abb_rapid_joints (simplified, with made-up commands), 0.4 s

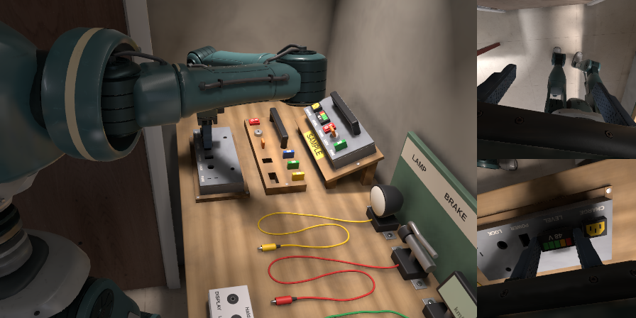R joints 81 60 -98 110 -100 76 -56, 417 -275 69, 0 0 -100, 96 29 0, 47. L joints 112 58 -84 134 -64 99 -101, 293 196 299, 0 0 -100, 0 -100 0, 110. Torso joints 456. Base. Camera -404 -463 650, 78 10 -61, 14 -99 2
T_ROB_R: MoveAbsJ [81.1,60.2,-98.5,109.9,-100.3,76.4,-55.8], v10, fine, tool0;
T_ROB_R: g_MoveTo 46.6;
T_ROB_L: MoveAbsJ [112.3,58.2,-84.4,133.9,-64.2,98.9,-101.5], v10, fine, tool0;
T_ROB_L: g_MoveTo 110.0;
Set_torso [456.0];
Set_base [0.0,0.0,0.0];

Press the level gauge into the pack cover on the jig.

T_ROB_R: MoveAbsJ [80.3,59.9,-98.7,109.5,-100.8,75.7,-55.8], v20, fine, tool0;
T_ROB_R: g_MoveTo 36.7;
Set_base [0.1,0.0,0.0];
